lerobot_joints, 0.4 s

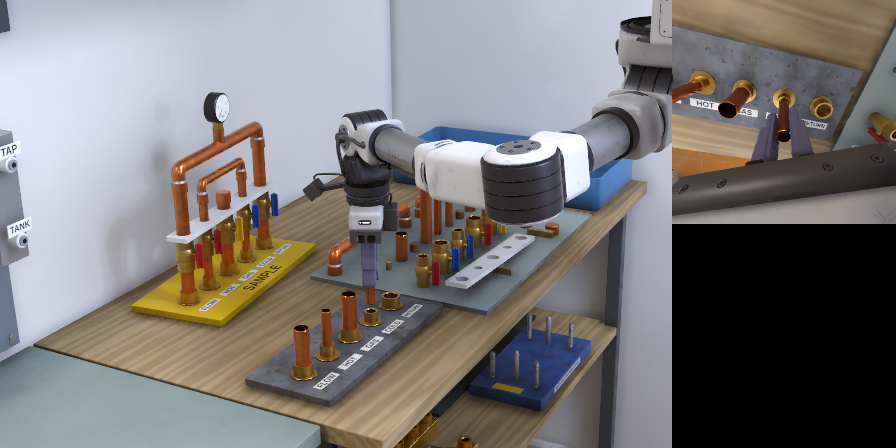R joints -84 86 95 119 96 87 120, 623 174 93, 0 0 -100, 42 -91 0, 14. Torso joints 683. Base. Camera -157 1541 756, 49 -80 -34, -86 -51 -4
{"j1.pos": -84.4, "j2.pos": 86.4, "j3.pos": 95.3, "j4.pos": 119.5, "j5.pos": 95.5, "j6.pos": 87.1, "j7.pos": 119.6, "grip.pos": 13, "t1.pos": 683.1, "forward.pos": 0.0, "left.pos": 0.0, "turn_left.pos": 0.0}

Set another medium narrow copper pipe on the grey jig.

{"j1.pos": -84.4, "j2.pos": 85.8, "j3.pos": 96.5, "j4.pos": 119.3, "j5.pos": 96.7, "j6.pos": 86.3, "j7.pos": 119.6, "grip.pos": 0, "t1.pos": 683.1, "forward.pos": 0.0, "left.pos": 0.0, "turn_left.pos": 0.0}
